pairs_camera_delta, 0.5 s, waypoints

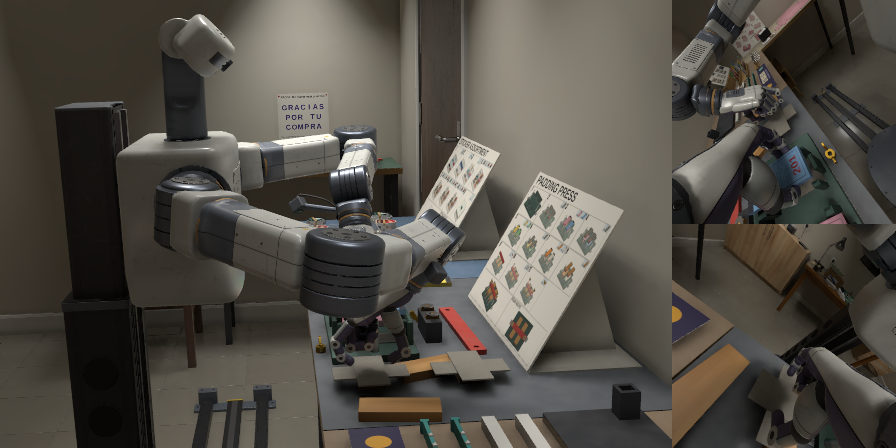R 55 220 1295, 3 98 21, -100 4 -6, 33, tips 15 14 109, 15 81 110, 6 43 74, -10 41 66, -21 39 59. L 31 142 1468, 5 98 21, -8 -20 98, 45, tips 15 -16 124, 24 -76 125, 6 -76 125, -10 -43 56, -22 -42 51. Base. Camera 1328, -3 -98 -21

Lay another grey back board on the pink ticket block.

R: position x=-1 y=+18 z=+4 grip=+1 thumb thumb_x=+0 thumb_y=+0 thumb_z=+0 index index_x=+0 index_y=+1 index_z=+1 middle middle_x=+0 middle_y=+0 middle_z=+0 ring ring_x=+0 ring_y=+0 ring_z=+0 little little_x=+0 little_y=+0 little_z=+0 | L: position x=+0 y=+14 z=+3 rotation rx=-0.8 ry=-0.4 rz=+2.2 grip=-15 thumb thumb_x=+1 thumb_y=-15 thumb_z=-2 index index_x=-1 index_y=+8 index_z=-1 middle middle_x=+0 middle_y=+7 middle_z=-2 ring ring_x=+0 ring_y=+0 ring_z=+0 little little_x=+0 little_y=+0 little_z=+0 | base forward=+0 left=+0 turn_left=+0.0
